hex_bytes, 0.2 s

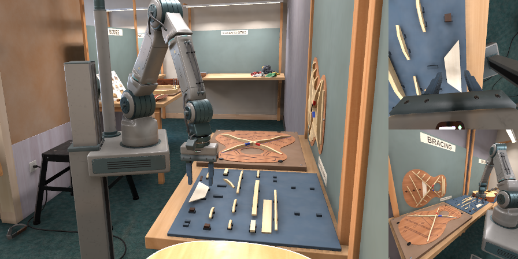R 7 427 1055, 0 100 1, -98 0 21, 55. Base. Camera 482, -1 24 97, 100 3 0

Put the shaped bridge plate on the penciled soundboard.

7F47F78B0800800800812800800800
